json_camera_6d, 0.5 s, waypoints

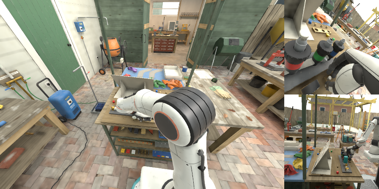R 12 205 792, 4 75 66, 91 -30 30, 20, tips 21 45 177, 34 87 178, 8 87 178, -14 57 94, -30 56 84. Base. Head 6 40. Camera 711, 0 -77 -64
{"arm": {"position": [0.012, 0.205, 0.792], "rotation": [-0.421, -0.583, 0.695, 0.906, -0.302, 0.295], "gripper": 0.020, "thumb": [0.021, 0.045, 0.177], "index": [0.034, 0.087, 0.178], "middle": [0.008, 0.087, 0.178], "ring": [-0.014, 0.057, 0.094], "little": [-0.030, 0.056, 0.084]}, "base": [0.000, 0.000, 0.000], "head": [0.113, 0.692]}

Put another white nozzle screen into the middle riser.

{"arm": {"position": [0.012, 0.205, 0.793], "rotation": [-0.423, -0.583, 0.694, 0.905, -0.305, 0.295], "gripper": 0.007, "thumb": [0.021, 0.052, 0.177], "index": [0.034, 0.079, 0.178], "middle": [0.008, 0.079, 0.178], "ring": [-0.014, 0.057, 0.094], "little": [-0.030, 0.056, 0.084]}, "base": [0.000, 0.000, 0.000], "head": [0.112, 0.692]}
